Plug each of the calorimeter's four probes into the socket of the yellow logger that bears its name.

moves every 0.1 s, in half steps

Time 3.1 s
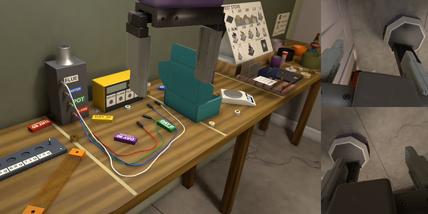C528 R672543481500600500585500553094e725512421 L509536337500600499585500553094e593480328

hold
B504500500
B513500499
B526500498
R496504507 B539500497
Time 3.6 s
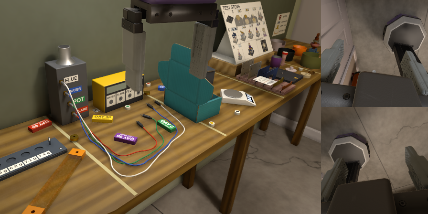C528 R669542485500600501585500553094e723512425 L507535342500600500585500552094e590480332

B551500497
B560500496
B566500495
B569500495
B568500495
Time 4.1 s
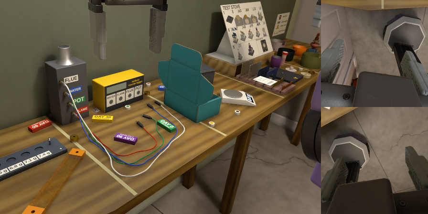C528 R654543513500600500586500552094e708512449 L490536371500600499586500551094e575480358

B565500495
B559499495
B550500496
B538500498
B525500500
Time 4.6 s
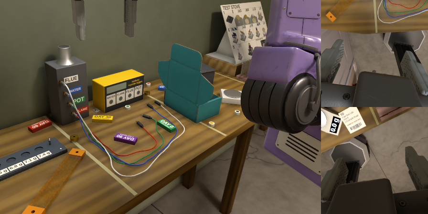C528 R643543535500600500586500550094e695512472 L477536396500600499586500550094e561480383

B512500499
hold
hold
hold
hold
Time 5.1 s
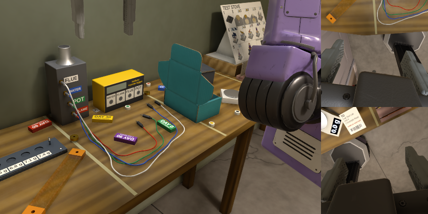C528 R643542535500600500586500550094e694512474 L477536396500600500587500550094e560480386

hold
hold
hold
hold
L503508507
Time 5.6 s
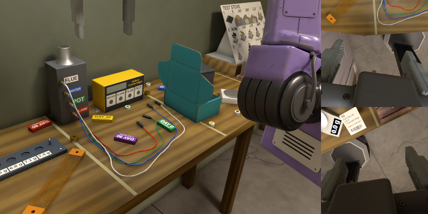C528 R643542536500600500586500550094e694512474 L476536396500600499586500550094e560480386

L507518519502498501500e505498496
L515540540503496502500e509496489
L523556557505492503500e512494481
L530576576505490503500e509494482
L536586589507488504500e509498494
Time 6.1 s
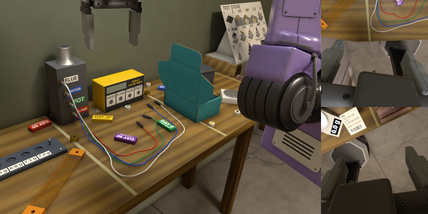C528 R643543536500600500586500550094e694512474 L480545406498600502584501554094e561479384

L538594597507488504500e504500500
L538598600508488505500e500502504
L540600601508488505500e490502508
L541600599508488505500e480502506
L541598599510488504500e470502510
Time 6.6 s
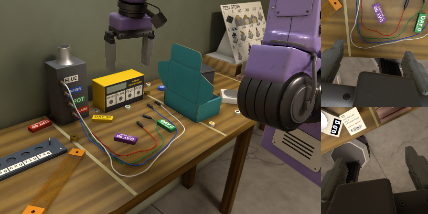C528 R643543536500600500586500550094e694512474 L487564425494600506580501560094e561480385

L540598598508490505500e463506517
L538598600508488505500e456508522
L540600601508488505500e455516533
L540600601508488505500e454522542
L538598600508488505500e460530553
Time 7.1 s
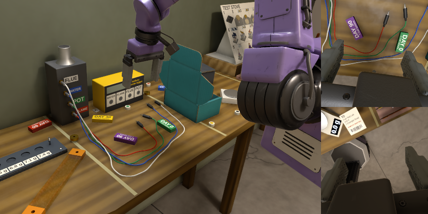C528 R643543536500600500586500550094e694512474 L495583444490599510575501566094e553482390

L537592595508490505500e466534557
L534584585508490505500e472536556
L527566566507492504500e478532545
L519548548e484524533
L511528528
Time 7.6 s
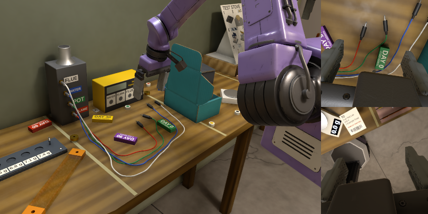C528 R643543536500600500586500550094e694512474 L501597458487598513571500570094e548488400

hold
hold
hold
hold
L498508496500502500460
L494518491498504499460
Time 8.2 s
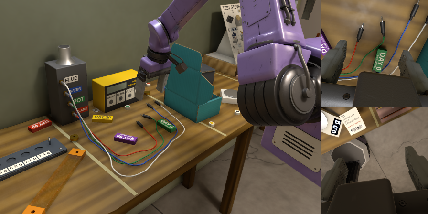C528 R643543536500600500586500550094e694512474 L501598459487598513571500570070e547489401

L487538483496512495460
L481556474493516493471
L475568468491522492500
L475574465489522491500
L479562470491520492500
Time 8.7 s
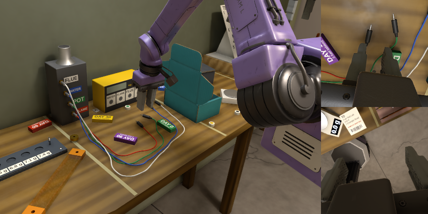C528 R643543536500600500586500550094e694512474 L497609454493599509579500561026e538493403

L486546477494514494500
L494526487
L497512493
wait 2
L500500500
hold
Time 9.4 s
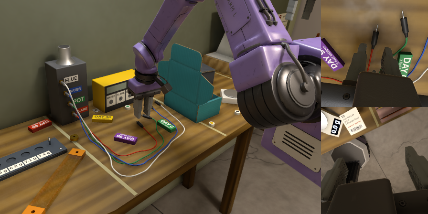C528 R643543536500600500586500550094e694512474 L496614452495600508582500558026e532496404

hold
L499506502
L498516503
L497532505
L494546506497500501500
L495550504
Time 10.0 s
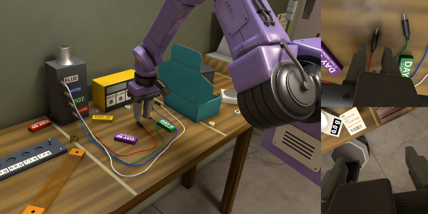C528 R643543536500600500586500550094e694512474 L496618452495600508582500558026e531498406

L496546502
L500534500
L500524500
hold
hold
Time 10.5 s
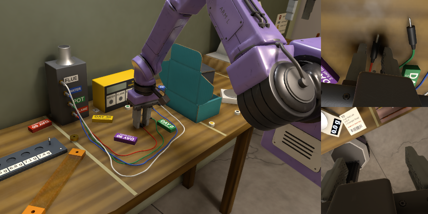C528 R643543536500600500586500550094e694512474 L495625453495600507582500558026e529503409

L500502500
L500500500500500500474
hold
hold
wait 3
L500490500
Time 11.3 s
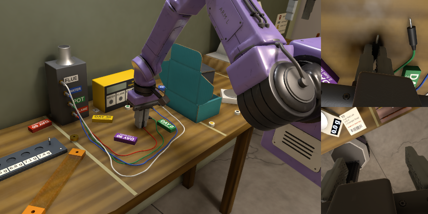C528 R643543536500600500586500550094e694512474 L495625453495600507582500558010e529503409

L497480505
L488466523502496501500
L476458546502490501500
L459462576503484499500
L448470597503480499500
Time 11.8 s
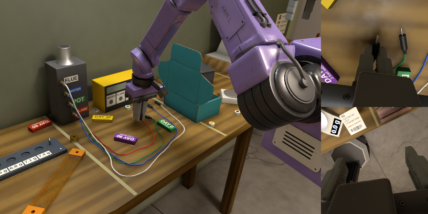C528 R643542536500600500586500550094e694512474 L492619458494600507579500561010e530502410

L444482604503480499500
L446488596502482501500
L456492574502486501500
L466494550502490501500
L480496528
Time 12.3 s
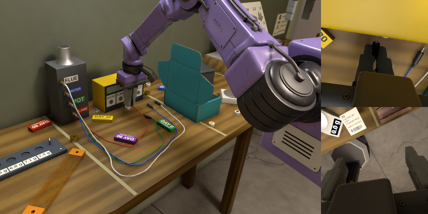C528 R643543536500600500586500550094e694512474 L483617475494600507572500569010e527513416

L490498512
hold
hold
hold
hold
L496500502
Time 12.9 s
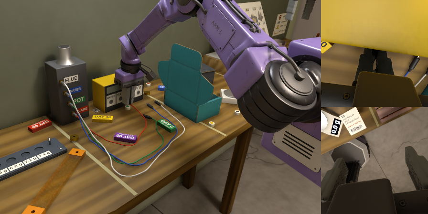C528 R643543536500600500586500550094e694512474 L481616477493600507571500570010e527515416

L492502505499498502500
L487502509
L485502512
L486500515
L483500515
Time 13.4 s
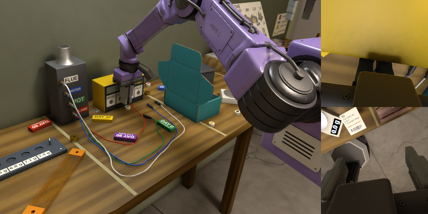C528 R643543536500600500586500550094e694512474 L480616478493600506571500571010e526517417

L481500519502500501500
L478502519
L478502519503500502500
L477502521
hold
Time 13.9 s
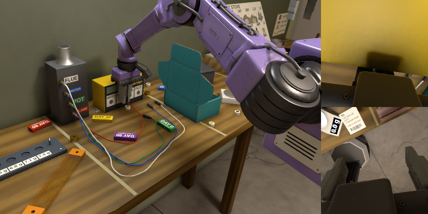C528 R644542535500600500586500550094e694512474 L478616480493600506571500571010e524521418

hold
L489502510
L495502504
L497502501503500502500
L500502500
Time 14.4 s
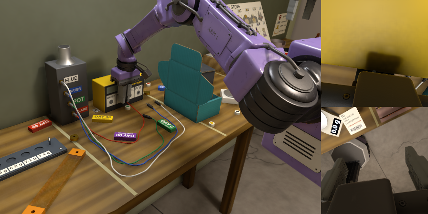C528 R643542536500600500586500550094e694512474 L478616480493600507571500571010e524520418

hold
hold
L500500500500500500500
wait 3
L500502500500500500516
hold
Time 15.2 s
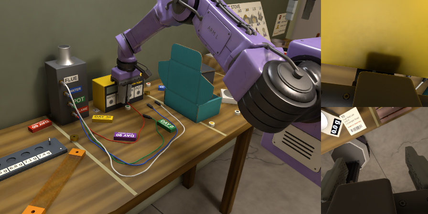C528 R643543536500600500586500550094e694512474 L478616480493600507571500571015e524519417

hold
L500500500
L500498500
L502490497
L509482496
L529474499500504500500
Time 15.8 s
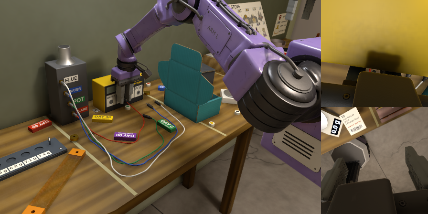C528 R643543536500600500586500550094e694512474 L478616480493600507571500571026e525519417

L555470506500508500500
L585478516498514499500
L605486524498518499500
L611500527498518499500
L603510527498516499500
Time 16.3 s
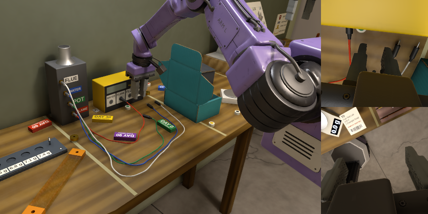C528 R643543536500600500586500550094e694512474 L493612483494600507576500564026e533513418

L579516521498514499500
L554518513e516502505
L529512507
hold
hold
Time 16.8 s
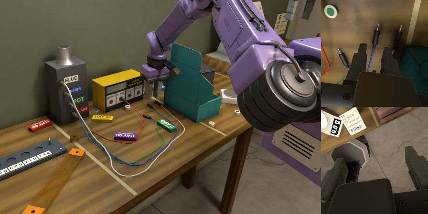C528 R643543536500600500586500550094e694512474 L504615485494600507580500560026e537513419

hold
hold
L499508502
L495516504
L493532507
L491544511501502498500
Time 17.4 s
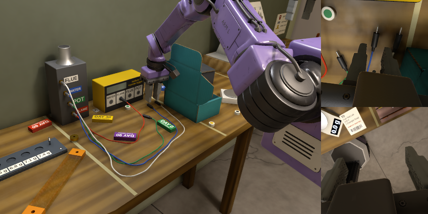C528 R643543536500600500586500550094e694512474 L503617486495600507580500560026e536514420

L495550508
L496546507
L498536503
L500524500
L500512500
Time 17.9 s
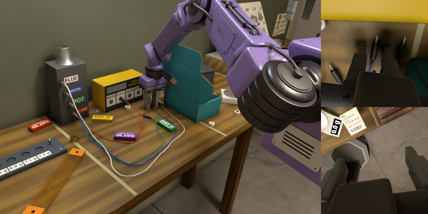C528 R643543536500600500586500550094e694512474 L503625487496600507581499559026e534520422

hold
hold
L500500500500500500474
hold
hold
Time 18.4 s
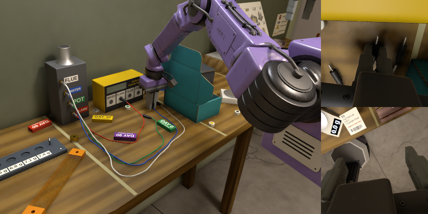C528 R643543536500600500586500550094e694512474 L503625487495600507581499559010e534521422

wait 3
L500490496
L502474489
L504444479500498500500
L506416468500496500500
L508390458500494500500
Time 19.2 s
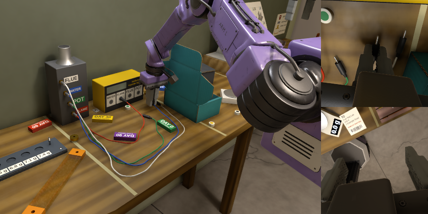C528 R643543536500600500586500550094e694512474 L503619485495600507580499560010e535515420

L508374450500492500500
L506366445500492500500
L496368443499492502500
L465400443497492501500
L429442443498492499500
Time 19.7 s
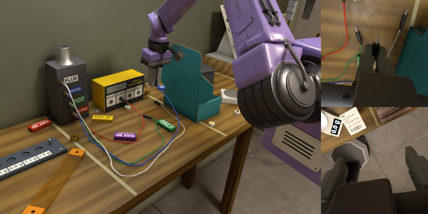C528 R643543536500600500586500550094e694512474 L503595475494599508577500563010e540496408

L396496451498492499500
L378538461498492499500
L376570471500490500500
L384586481
L410598493501492503500
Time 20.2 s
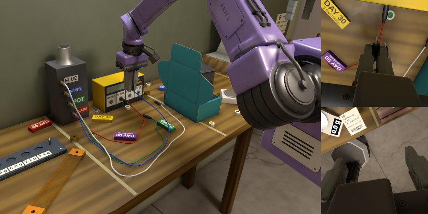C528 R643543536500600500586500550094e694512474 L482600468495600507574499568010e527501407

L435602502501492503500
L461590509
L477568509
L490540508
hold
